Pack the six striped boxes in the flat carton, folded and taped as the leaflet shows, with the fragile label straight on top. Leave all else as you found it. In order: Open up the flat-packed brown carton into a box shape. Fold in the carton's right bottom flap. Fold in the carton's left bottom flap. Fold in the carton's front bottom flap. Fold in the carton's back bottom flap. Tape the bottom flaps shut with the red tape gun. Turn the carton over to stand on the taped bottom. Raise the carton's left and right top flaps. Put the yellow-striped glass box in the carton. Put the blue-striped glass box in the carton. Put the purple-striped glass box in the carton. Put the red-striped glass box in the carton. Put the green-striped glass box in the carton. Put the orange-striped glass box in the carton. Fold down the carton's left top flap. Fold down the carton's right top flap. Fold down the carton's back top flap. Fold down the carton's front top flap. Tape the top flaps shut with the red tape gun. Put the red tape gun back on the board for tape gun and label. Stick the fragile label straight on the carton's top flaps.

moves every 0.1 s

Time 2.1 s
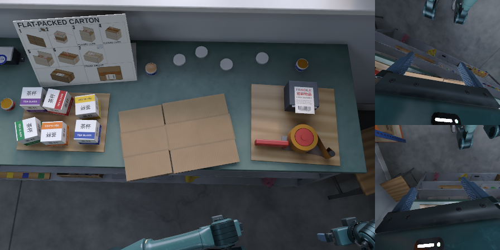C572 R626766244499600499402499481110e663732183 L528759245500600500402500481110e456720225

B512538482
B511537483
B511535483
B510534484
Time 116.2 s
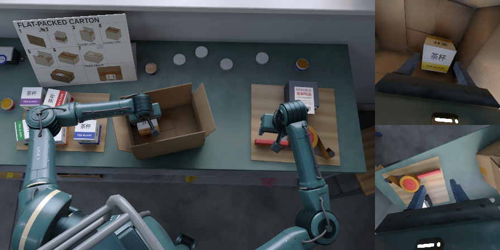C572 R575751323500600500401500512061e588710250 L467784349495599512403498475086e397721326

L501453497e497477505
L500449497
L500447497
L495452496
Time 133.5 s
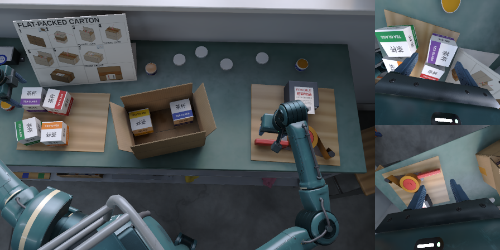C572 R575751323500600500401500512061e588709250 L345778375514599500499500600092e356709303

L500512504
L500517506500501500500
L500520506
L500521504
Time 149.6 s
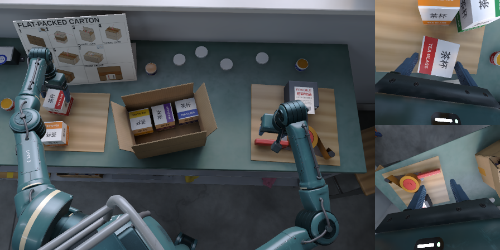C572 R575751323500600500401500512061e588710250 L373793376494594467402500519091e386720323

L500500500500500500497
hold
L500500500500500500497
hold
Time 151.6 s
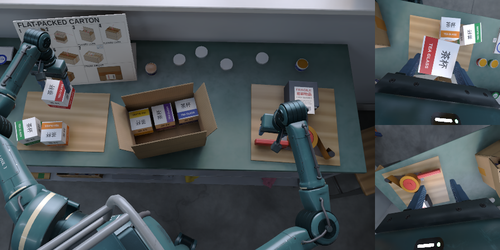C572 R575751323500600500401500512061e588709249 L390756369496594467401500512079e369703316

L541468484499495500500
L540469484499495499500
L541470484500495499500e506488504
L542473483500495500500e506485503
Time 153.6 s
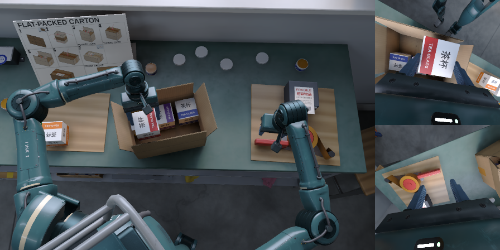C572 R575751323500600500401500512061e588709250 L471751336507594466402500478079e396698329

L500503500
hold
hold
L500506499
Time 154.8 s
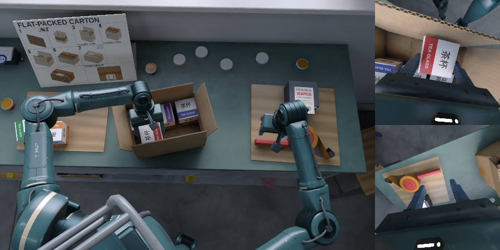C572 R575751323500600500401500512061e588709250 L473779333507594466402500478079e399709329

L500531500
L499529500500501500500
L499526500
L500519500
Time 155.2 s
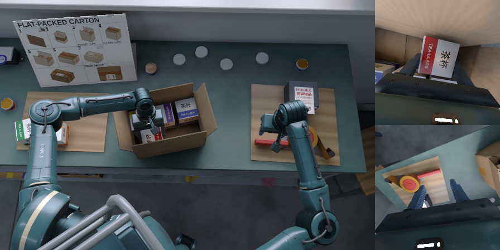C572 R575751323500600500401500512061e588709250 L472792333507594466402500479079e401716328

L500512500
L500505500
hold
hold
L500503500500500500507
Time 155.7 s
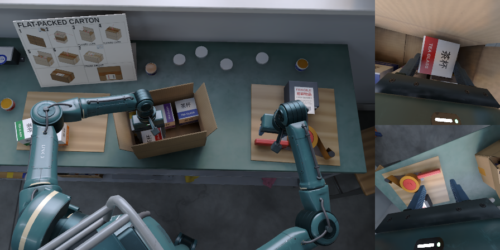C572 R575751323500600500401500512061e588709250 L473793333507594466402500479079e401717328

hold
hold
hold
hold
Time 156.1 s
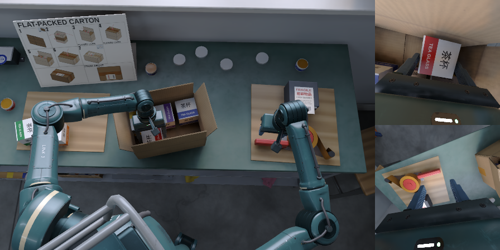C572 R575751323500600500401500512061e588709250 L473794333507594466402500479086e402718328

L500495500
L500488500
L500476501
L499464502e496480503
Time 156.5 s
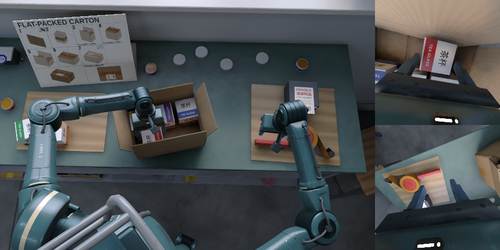C572 R575751323500600500401500512061e588709250 L473786333508594466402500479086e400715328

L499454504
L499449505
L499447506
L497448506
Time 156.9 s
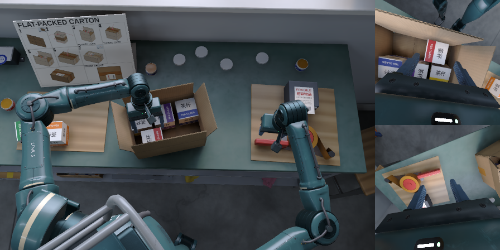C572 R575751323500600500401500512061e588709249 L472765335508594467402500479086e398705329

L489456505499503500500
L478467503499507500500
L465482501499513500500e477488493
L455492500500517500500
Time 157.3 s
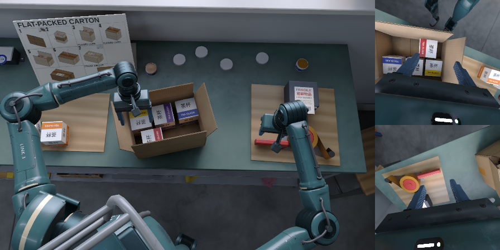C572 R575751323500600500401500512061e588709249 L460753336503594466400501493086e391699327

L449498499500518501500
L448499499499518500500
L447500499499519500500
L446500500499520500500
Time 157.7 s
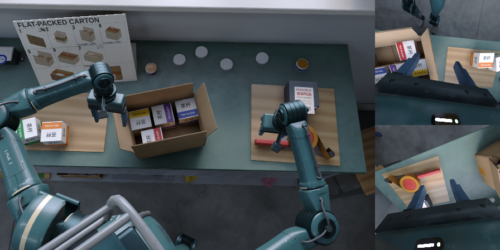C572 R575751323500600500401500512061e588709250 L438752336493594466402500520086e376699321

L447501500500519501500
L448503500500519500500e472498480
L447508501499519500500
L447512502499519500500
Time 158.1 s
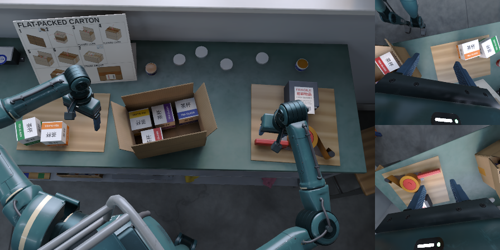C572 R575751323500600500401500512061e588709249 L415755336484594469412500547086e363699312

L447516503499519500500
L448518504500519500500
L448519504500519500500
L447519504500519500500
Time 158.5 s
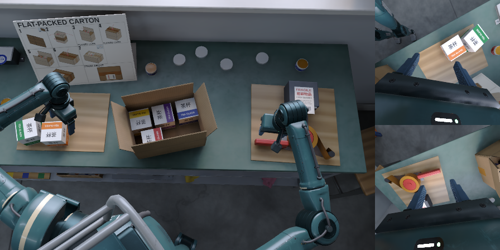C572 R575751323500600500401500512061e588709249 L392762338477594475428500569086e353701301

L447519504500519500500
L447520504500519500500
L448519504500519500500
L448519504500519500500
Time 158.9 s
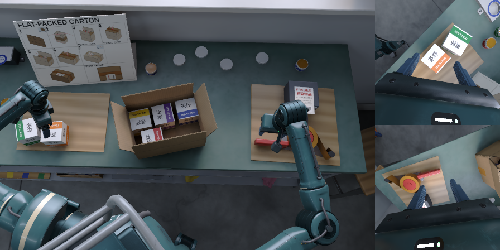C572 R575751323500600500401500512061e588709249 L370771340471594483450500587086e346702290

L451518504500518500500
L454517504500517500500
L465513503500513500500
L478508502500509500500
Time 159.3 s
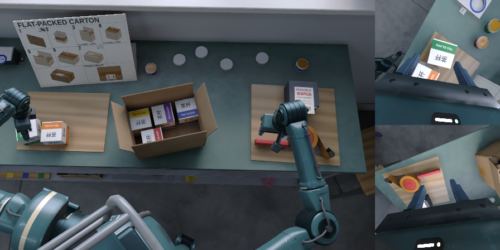C572 R575751323500600500401500512061e588709249 L352777341467594489470500595086e342701282

L489504501
hold
hold
hold
L501503501500500500514
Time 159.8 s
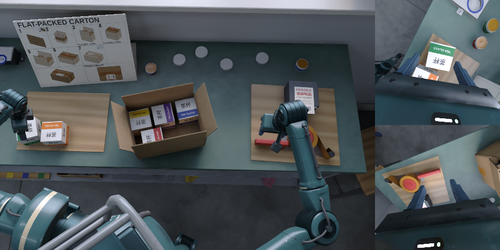C572 R575751323500600500401500512061e588709249 L350778341467594490472500596086e342701281

L500507502
L499513504500501500500
L498517505
L498520505
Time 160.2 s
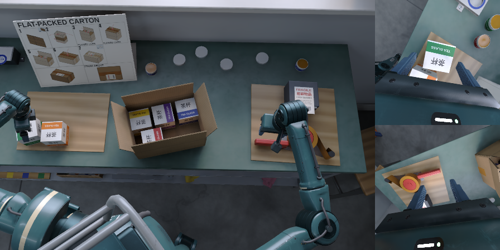C572 R575751323500600500401500512061e588709249 L350784343467594490473500596100e343702284

L499521503
L500519502
L500516501
L500511500
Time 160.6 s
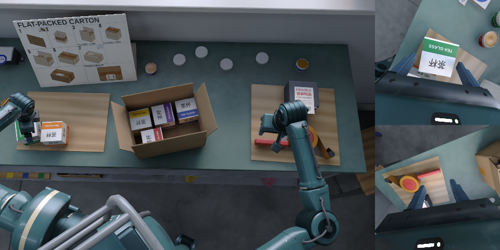C572 R575751323500600500401500512061e588709249 L350792344467594490473500596100e345703287

L500507500
L500504500
hold
hold
hold
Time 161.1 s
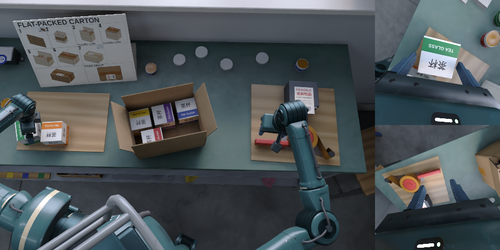C572 R575751323500600500401500512061e588709249 L350793344467594490473500596100e345704288

L500500500500501500497
hold
L499500500500500500497
hold
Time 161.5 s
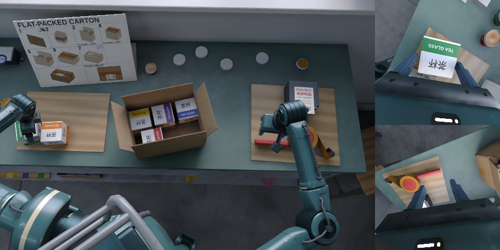C572 R575751323500600500401500512061e588709249 L350793344467594491474500596094e345704288

L500500500500500500497
hold
L500500500500500500497
hold
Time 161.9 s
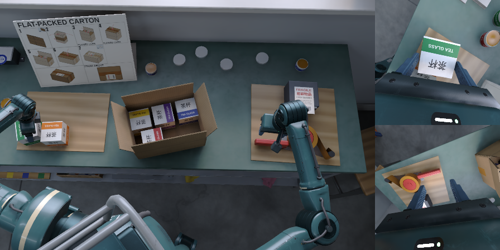C572 R575751323500600500401500512061e588709249 L350793344467594491473500596088e345704288

L500500500500500500497
hold
L500500500500500500497
hold
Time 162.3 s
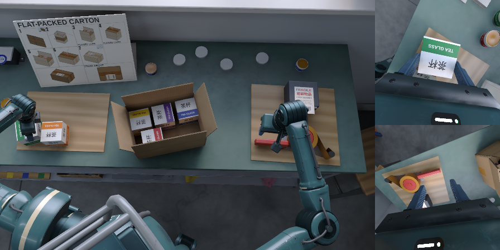C572 R575751323500600500401500512061e588709249 L350793344467594491473500596082e345704288

L500500500500500500497
hold
L500500500500500500497
hold
L500495500500500500497
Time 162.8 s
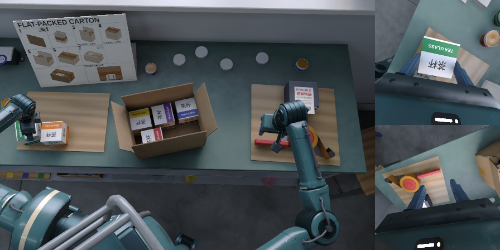C572 R575751323500600500401500512061e588709249 L350793344467594491473500596079e345704288

L500488500
L500476500
L501462500
L504455500500499500500
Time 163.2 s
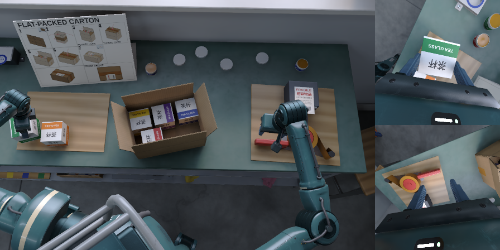C572 R575751323500600500401500512061e588709249 L350783344467594491474500596079e343702284

L510455500500497500500
L521459500500494500500
L533466500500490500500
L542472500500487501500
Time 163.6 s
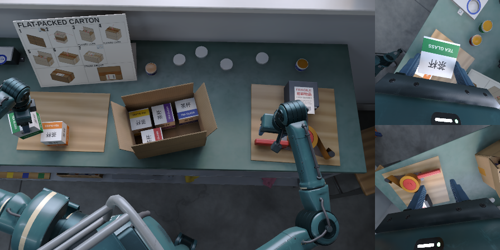C572 R575751323500600500401500512061e588709249 L361764343469594488463500593079e343701284

L547475500500486501500
Re501500500 L549476499500486500500e514497526
L550476499500485500500e516495527
L549476500500485501500e518495528
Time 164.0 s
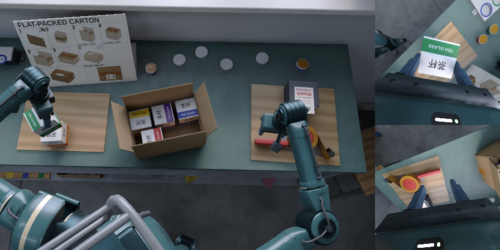C572 R575751323500600500401500512061e588709250 L382754343472594481444500583079e348700294

L549477500500486500500e521494528
L549476500501486500500
L549476499500485500500
L550477499500485500500
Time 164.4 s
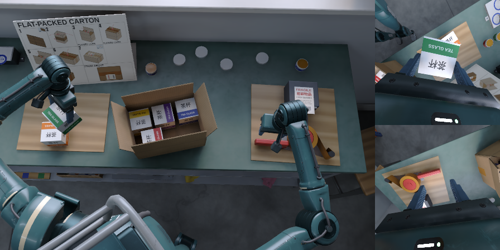C572 R575751323500600500401500512061e588709250 L403744343476594475427500569079e357697306

L551479500500485500500e528485525
L551483500500485500500e529477522
L552486500501484500500e533479522
L553492500501484500500e533487520
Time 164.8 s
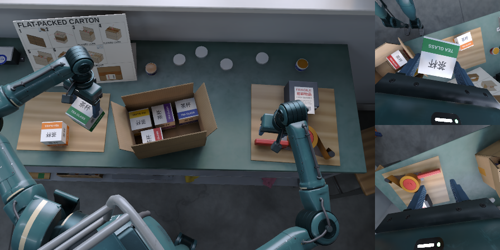C572 R575751323500600500401500512061e588709250 L425737343483594471414500550079e370690316

L554497500500484500500
L554500500500484500500
L556500500501484500500
L555500500501484500500
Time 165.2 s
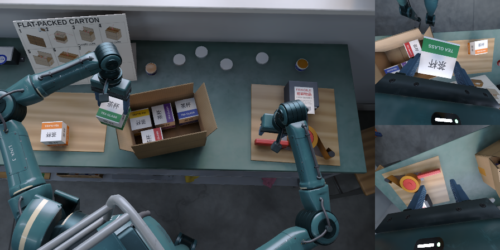C572 R575751323500600500401500512061e588709250 L449737343490594467404500529079e386688324

L556500499501483500500e540496512
L555501500501483500500e539496509
L555500501501484500500e541497507
L556500500500484499500e542499505
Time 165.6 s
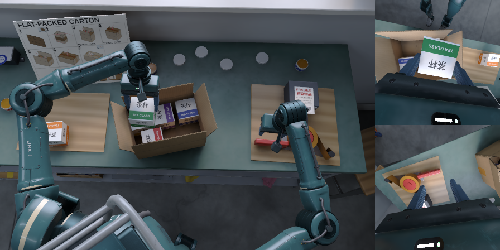C572 R575751323500600500401500512061e588709249 L473737343498594466400499504079e404687329

L555500500500484499500
L551503501501485500500
L547508501501486500500
L536518500501489500500
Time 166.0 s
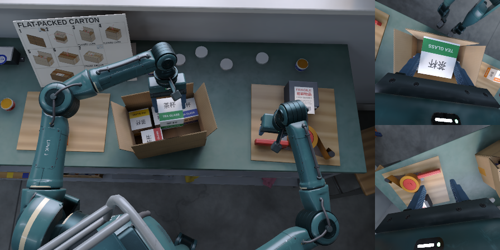C572 R575751323500600500401500512061e588709250 L492738343505594466401499485079e422688329

L521529501501493499500
L509532501
L503526501
L501515500500500500500
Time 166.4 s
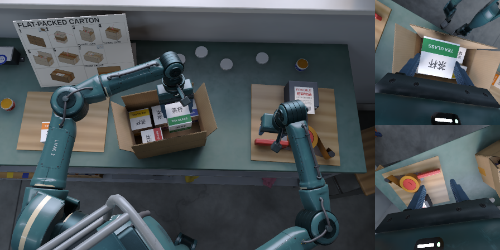C572 R575751323500600500401500512061e588709250 L498751343507594467402500478079e426694330

L500506500
hold
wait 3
L499499500
hold
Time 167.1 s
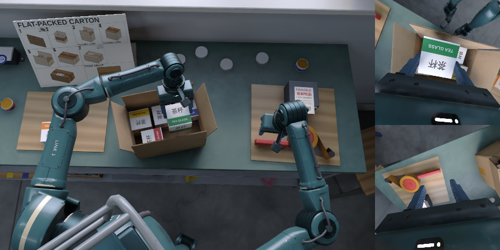C572 R575751323500600500401500512061e588709249 L498752343507594467402500478079e426695330

hold
hold
L500507497
L501515494501500500500
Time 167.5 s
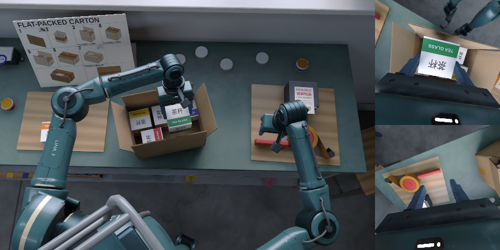C572 R575751323500600500401500512061e588709249 L498753342507594467402500478079e426696330

L502527491502501501500
L503536488502501501500
L502541488502501501500
L501538493502500500500e504516500
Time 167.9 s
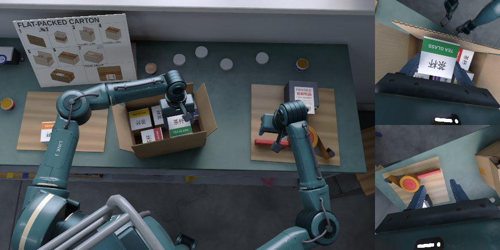C572 R575751323500600500401500512061e588709249 L499769338506595470402499479079e426702330

L501535496e505514499
L500533498
L500533500
L499532500
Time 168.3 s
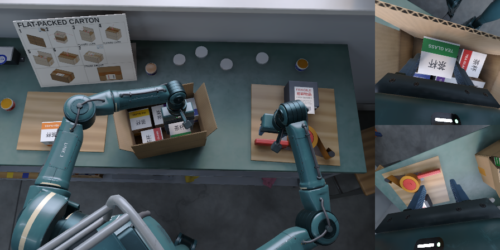C572 R575751323500600500401500512061e588709249 L499784337506595470402500479079e428709329

L496526499
L491519499
L485511497
L481504496
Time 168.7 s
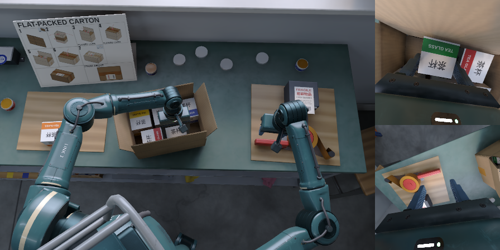C572 R575751323500600500401500512061e588709249 L495791336506595471402500479079e426714329

L480501496
L481500496
L486499497e487495502
L491499498e494495502
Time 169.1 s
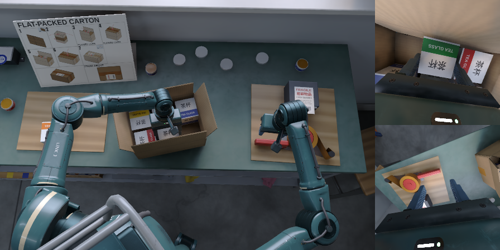C572 R575751323500600500401500512061e588709249 L488791335506595471402500479079e418713330

L499499500
L504500501
L512499502
L517500503
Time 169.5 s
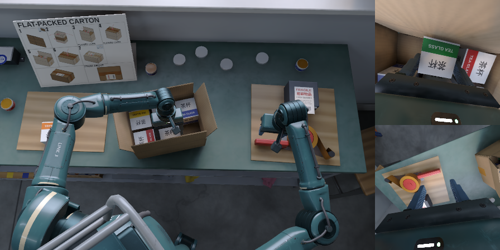C572 R575751323500600500401500512061e588709250 L491791335506595471402500479079e419713330

L520500504
L521500504
L521500504
L521500505
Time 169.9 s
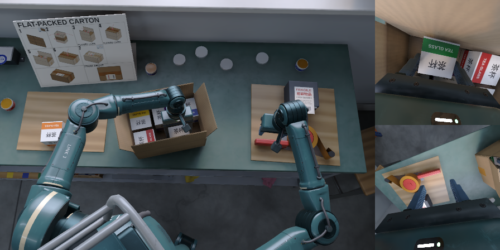C572 R575751323500600500401500512061e588709250 L500792337506595470402500479079e429715328

L520500505
L518500504
L514500502
L509500502
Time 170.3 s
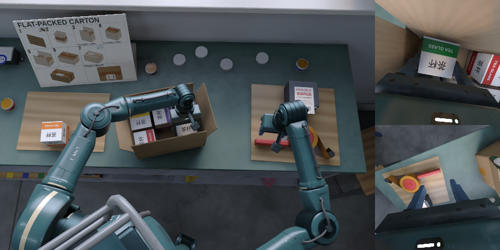C572 R575751323500600500401500512061e588709250 L506792338506595470402499479079e437717325

L504501501
L501502501
L500503500
L500504499
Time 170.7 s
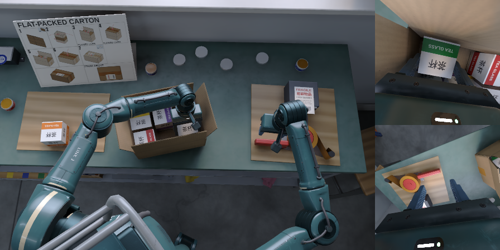C572 R575751323500600500401500512061e588709250 L507793339506595470402500479079e439717325

hold
hold
L500501500
hold
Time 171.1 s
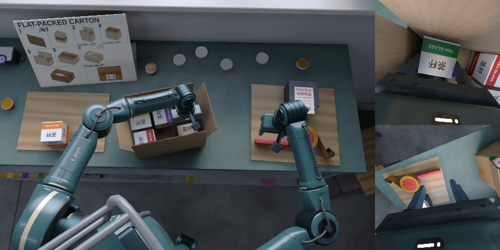C572 R575751323500600500401500512061e588709250 L507793339506595470402500479079e439717325

L500501500500500501507
hold
hold
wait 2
L500495500
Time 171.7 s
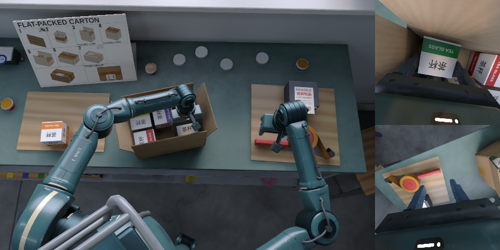C572 R575751323500600500401500512061e588709250 L507793339506595470402499479086e439718325

L500488500
L500476502e494483504
L500465503e493477505
L499455504e493474506
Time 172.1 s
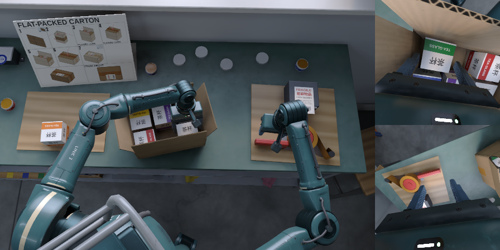C572 R575751323500600500401500512061e588709250 L507784339506595471402499479086e437712326

L499449505e494472505
L499447505
L496448506
L487458504
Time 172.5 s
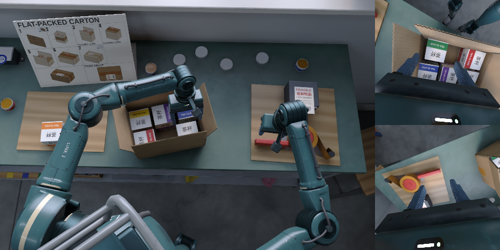C572 R575751323500600500401500512061e588709249 L506765341506595471402499479086e434700328

L476468503500501500500
L463483500499502500500
L452492499e451491505
L447499498499501500500
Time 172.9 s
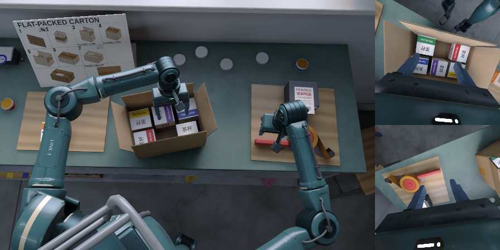C572 R575751323500600500401500512061e588709249 L494753342505595470402500481086e418695330

L446500498499502500500
L445500497
L444500498499502500500
L444500498498502500500e452499488
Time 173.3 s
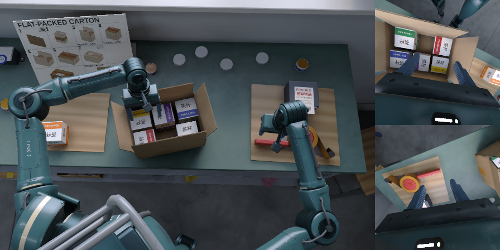C572 R575751323500600500401500512061e588709249 L468753341505595470401500483086e396695328

L445500498498502500500e454499485
L446500497499502500500e455501482
L445500498e458502480
L445500498499502501500e461502478
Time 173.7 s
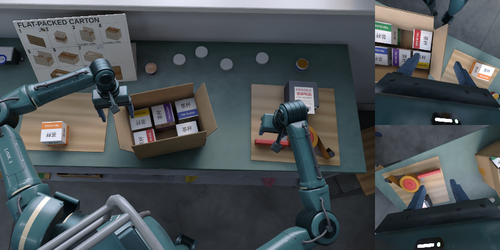C572 R575751323500600500401500512061e588709249 L444753340505595469401500486086e376695320

L445500498499502501500e462502475
L446503498499502500500
L447508498
L449515499499502500500
